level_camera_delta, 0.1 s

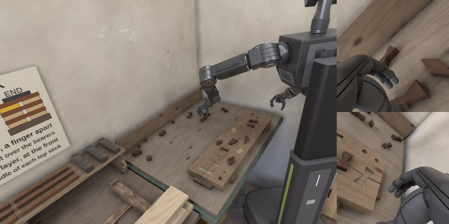R 640 683 1180, -2 100 4, -58 -4 81, 50, tips 13 8 104, 20 70 105, 5 71 106, -9 34 56, -18 33 50. L 177 774 1329, 0 100 0, 80 0 -60, 35, tips 13 -16 105, 19 -63 106, 5 -64 105, -9 -34 56, -18 -33 50. Base. Camera 837, -5 47 88, 99 11 0

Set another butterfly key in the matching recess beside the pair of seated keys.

R500500500500500500500t500500500i500500500m500500500r500500500l500500500 L501505500500500500499t500497500i500503500m500502500r500500500l500500500 B500500500
